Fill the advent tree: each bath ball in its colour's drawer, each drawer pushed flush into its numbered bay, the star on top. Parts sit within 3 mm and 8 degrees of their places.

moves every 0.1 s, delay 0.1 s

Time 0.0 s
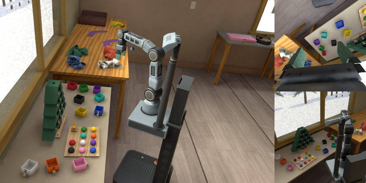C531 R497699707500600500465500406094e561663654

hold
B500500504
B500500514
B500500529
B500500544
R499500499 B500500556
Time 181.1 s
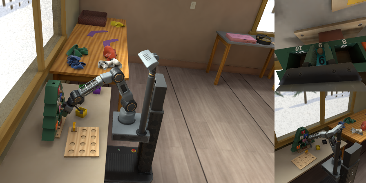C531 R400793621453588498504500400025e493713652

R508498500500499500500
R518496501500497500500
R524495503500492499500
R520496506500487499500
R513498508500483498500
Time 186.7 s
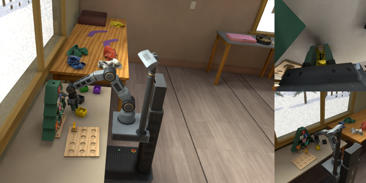C531 R413809660515599494538500593025e480719665

R503515499
R502508500
hold
hold
R499500500500500500474
hold
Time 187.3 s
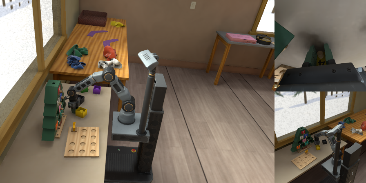C531 R414815660515599494538500593025e478720665

hold
hold
hold
hold
hold
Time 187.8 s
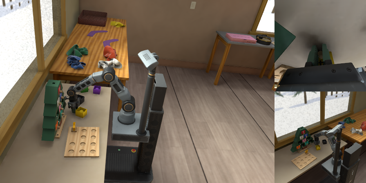C531 R414815660515599494538500593015e477721665

hold
R500495500500504499500
R500489500499509499500
R500482499499514499500
R500479498499518499500
R500478497500519499500
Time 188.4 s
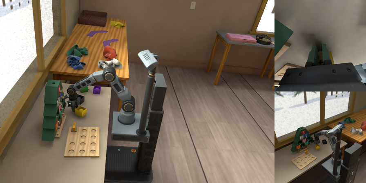C531 R414811660515598491548500588014e479719665

R501479496500520499500
R502481493499520499500
R502483490499520499500
R502485488499519499500
R502486486499519499500
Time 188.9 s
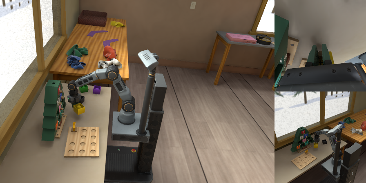C531 R415801657512598486576500565014e485716665

R503488485499520499500
R504489483499520499500
R505491480498520499500
R504492479498519500500
R505493478499519500500
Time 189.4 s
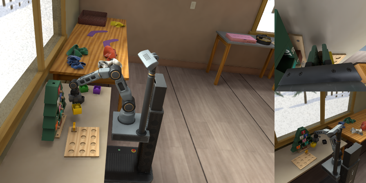C531 R417794648508598480594499534014e490713664

R505493478499520500500
R505493477499520499500
R505493477498519500500
R505493478498519500500
R505493478499520500500
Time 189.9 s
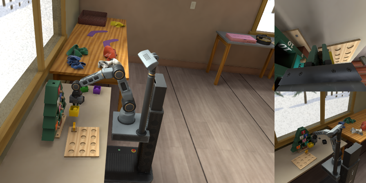C531 R420791636500597477600499500014e496711661

R504494478499520500500
R504494478499519500500
R504493478498520500500
R504493478498520500500
R504493478499520501500
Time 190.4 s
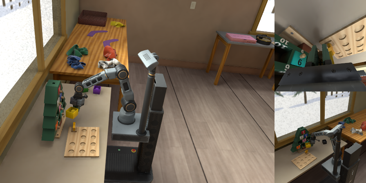C531 R422788625492597477593499465014e502709660

R504494479499519501500
R504493479499520501500
R504493479499520500500
R503493479499520500500
R503494479499519501500
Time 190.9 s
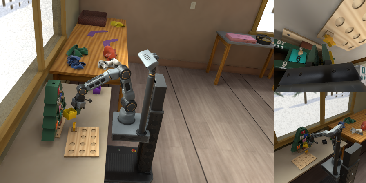C531 R425784614483596480575499434014e505708658

R503494479499520501500
R503493479499520501500
R502494480499520501500
R501494481499520501500
R500494481499519501500
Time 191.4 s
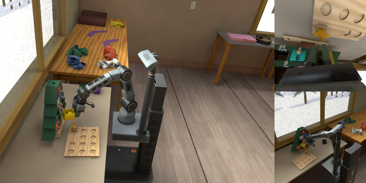C531 R427781603475596486547500412014e506709655

R498494482499518501500
R496496487500515501500
R494498493500511500500
R496499496499506500500
R498500499
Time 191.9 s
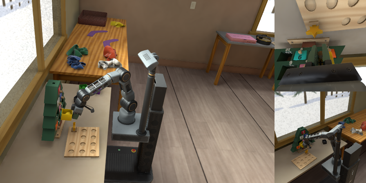C531 R425779596471595494520500402014e503710650

R499499500500501501500
hold
hold
hold
hold
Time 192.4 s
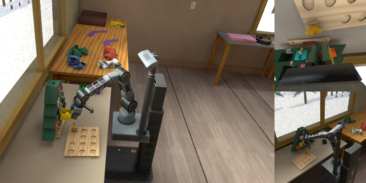C531 R425779595470595494517499401014e503710650

R495500500501501500500
R491500500
R490500500
R493499500500500500500
R495501502
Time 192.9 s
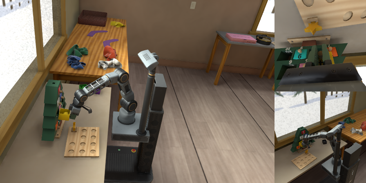C531 R422779595470595495516500401014e501711648

R495503503
R495502502
R495500501
R493499499501502497500
R494497498501504496500
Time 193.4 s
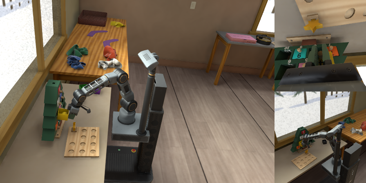C531 R419779596470595495517500401014e499712648

R496498498500503497500
hold
hold
hold
R490498496500505496500
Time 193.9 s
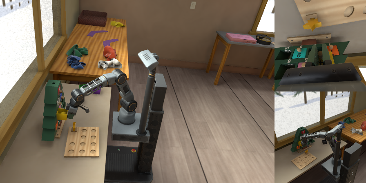C531 R418778595473596497514500401014e497713646

R480495493500509495511
R475494494500508502500
R476493497500503512500
R475491499500500518500
R477493499500500518500
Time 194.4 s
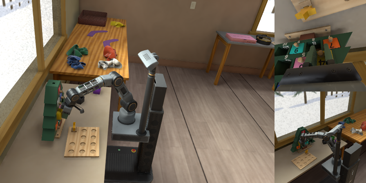C531 R408775592467594499505500400025e491717642

R483496500499500513500
R490499500
R493500500
R495500500
hold
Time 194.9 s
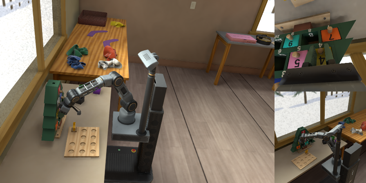C531 R401774592454589498505500400025e491717642

hold
hold
R506491501500499500500
R516483504500498499500
R525481517500496498500
R525486532501496497500
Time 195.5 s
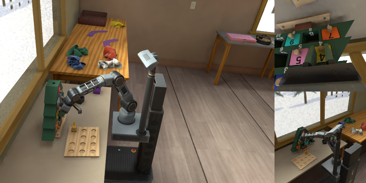C531 R404771593454589497506500400025e494715644

R519495546501496497500
R513503553500496497500
R510508556500496497500
R509509557501496497500
R509509556501496498500
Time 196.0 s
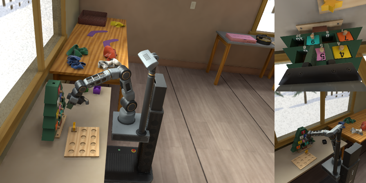C531 R412769616459591494514500401025e506708657

R509508556501496498500
R509508557501496497500
R509508556501497497500
R509509556501497497500
R509508557501496497500
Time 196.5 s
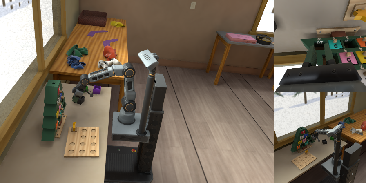C531 R416774645463593492521500402025e515706665

R509509557501496497500
R508509557501496497500
R509509556501496497500
R509509556501496498500
R509509557501496498500
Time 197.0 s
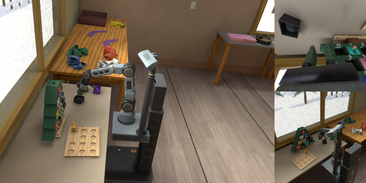C531 R420778674468594490528500404025e515706667

R509509557501496497500
R508508557502497497500
R508509557502497497500
R509509556501496497500
R509509557501496497500
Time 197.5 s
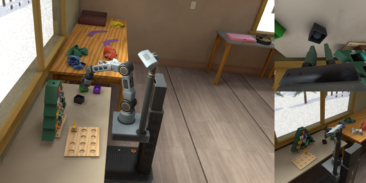C531 R424782704473596490535500406025e509707673

R508509557502496497500
R508509556502496497500
R509509556501496497500
R509509557501496498500
R508509556502496498500
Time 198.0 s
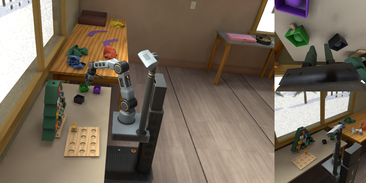C531 R427787733478597489542499409025e499712686

R508509554502496498500
R507507543501497498500
R505505531
R502502516501499499500
R501501507
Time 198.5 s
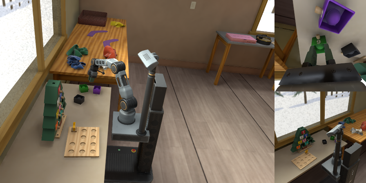C531 R430791757482598490547499412025e493720701

R500501502
hold
hold
hold
hold
R498510499
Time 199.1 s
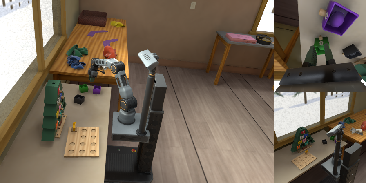C531 R431791759482598490548500412025e492721702

R497522498
R495535497500501500500
R494541497
R494539497
R495531497
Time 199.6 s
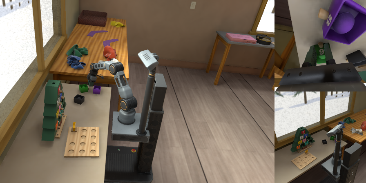C531 R428806758482598490547500412025e490724704

R497522498
R498516498
R499508499
hold
hold
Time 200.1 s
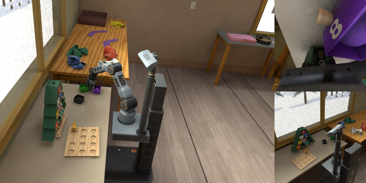C531 R427815757482598491547500412025e486727706

R500500500500500500474
hold
hold
hold
hold
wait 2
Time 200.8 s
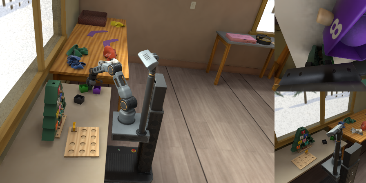C531 R427815757482598491547500412015e486727706

hold
R500488500500501501500
R500474499500502501500
R500461491499503501500
R499457480499504502500
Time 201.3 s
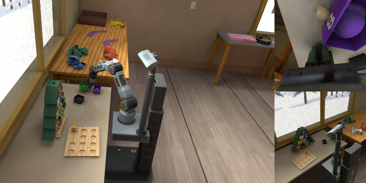C531 R427808757481598491545501411014e488726705

R498464465499504502500
R498476453499504502500
R498486447499503501500
R499489445499503501500
R498491445499503502500
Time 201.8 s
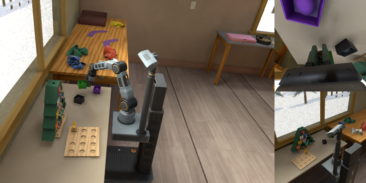C531 R427794735477597491539501408014e496715690

R498491445499504502500
R498491444499504501500
R498491444499503501500
R498492445499503502500
R498491445499503502500
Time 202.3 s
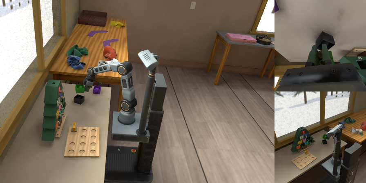C531 R427790707474596492533501405014e507708675

R498491445499503502500
R498491445499503502500
R498491445499504502500
R498491444499504501500
R497491444499503501500
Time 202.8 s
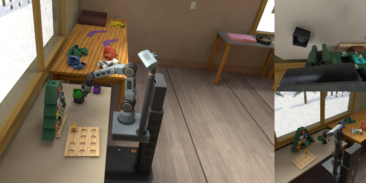C531 R428785678471595493526501403014e518706668

R496491445499503502500
R495491445499503502500
R494491445499503502500
R493492445499503502500
R491492448499503502500
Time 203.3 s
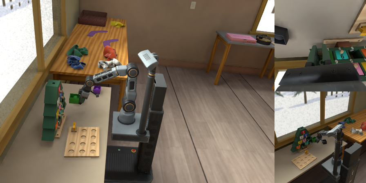C531 R427781650468594494520501402014e522706666

R488494460499503501500
R487496475499502501500
R491498488
R495499494
hold
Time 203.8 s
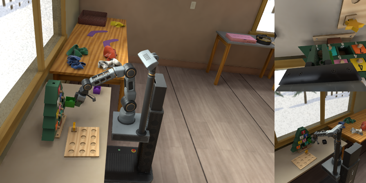C531 R423778634466594495516500401014e516706664

hold
hold
R500499500
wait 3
R497500500
R494500499500501499500
R492501499
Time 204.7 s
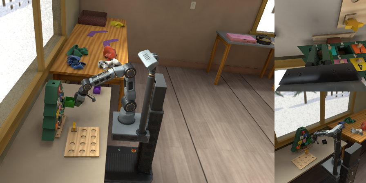C531 R422778634466594494517500401014e515706663

R493501500500500500500
R495501502
R496502503
R495502502
R494501500
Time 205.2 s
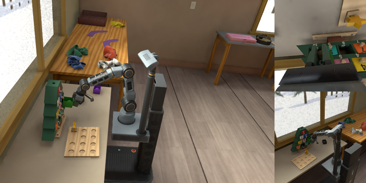C531 R419779634466594495516500401014e512707662

R493498498501502498500
R494496497501504496500
R496497498
hold
hold
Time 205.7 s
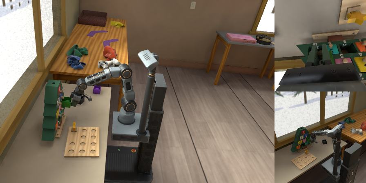C531 R416778633469595497513501401014e508708661

R491497496500505497500
R481494493500509495511
R475494494500507501500
R476494497499502510500
R477493499499500515500
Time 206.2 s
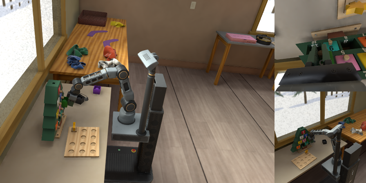C531 R409777631472596499505501400018e501709659

R478494500500500515500
R483497500500500510500
R490499500500500505500
R493500500
R496500500
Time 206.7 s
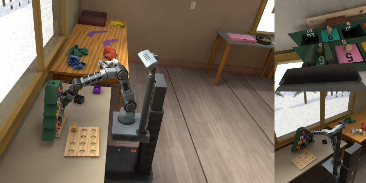C531 R400774631454589498504500400025e500710658

R496500500
hold
hold
R507500500500496499500
R518500501500491497540
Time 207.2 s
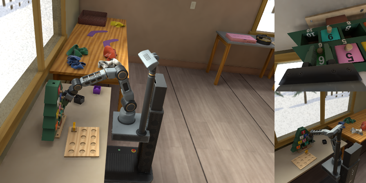C531 R400774630454589498505500400025e500710658

R525502505500489496540
R523504511501488495540
R518509522501486494540
R513512534502483493540
R509514541502482493538
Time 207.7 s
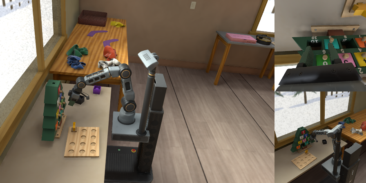C531 R410777637463592490527500404050e507708662

R507516543503482493500
R506516543503481492500
R505516543504481493500
R504516544505481493500
R503516544505482494500
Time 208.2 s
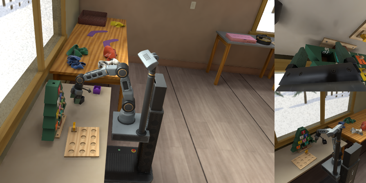C531 R413785660479597485557500418083e503708666

R502515544505482494500
R503516545506481494500
R503515545507481495500
R503515545507481495500
R503516545507482496500
